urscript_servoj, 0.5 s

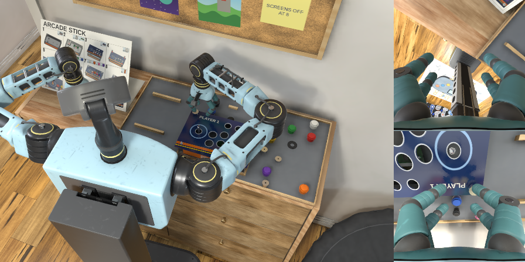R joints 92 35 -93 95 91 -88 -23, 493 -118 132, 1 0 -100, 12 99 0, 39, tips 19 -28 131, 19 27 131, -19 27 131, -19 -27 131. L joints 68 81 -57 131 -85 101 -14, 358 296 178, 0 0 -100, 45 -89 0, 77, tips 19 45 131, 19 -48 131, -19 -48 131, -19 47 131. Torso joints 815. Base. Camera -392 -354 1227, 57 17 -81, 26 -96 -1
servoj([1.6101, 0.6076, -1.6171, 1.6598, 1.5872, -1.5347, -0.4012]) # right
rq_move(167) # right
set_thumb([0.019, -0.028, 0.131]) # right
set_index([0.019, 0.027, 0.131]) # right
set_middle([-0.019, 0.027, 0.131]) # right
set_ring([-0.019, -0.027, 0.131]) # right
servoj([1.1809, 1.4072, -0.9950, 2.2785, -1.4914, 1.7558, -0.2403]) # left
rq_move(80) # left
set_thumb([0.019, 0.045, 0.131]) # left
set_index([0.019, -0.048, 0.131]) # left
set_middle([-0.019, -0.048, 0.131]) # left
set_ring([-0.019, 0.047, 0.131]) # left
set_torso([0.815])
set_base([0.000, 0.000, 0.0000])

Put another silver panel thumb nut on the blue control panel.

servoj([1.6421, 0.9497, -1.6522, 1.9958, 1.5908, -1.5357, 0.4131]) # right
set_thumb([0.019, -0.027, 0.130]) # right
servoj([1.3973, 0.9902, -1.2735, 2.1306, -1.5787, 1.7464, 0.8169]) # left
rq_move(170) # left
set_thumb([0.019, 0.027, 0.131]) # left
set_index([0.019, -0.026, 0.131]) # left
set_middle([-0.019, -0.026, 0.131]) # left
set_ring([-0.019, 0.026, 0.131]) # left
set_torso([0.813])
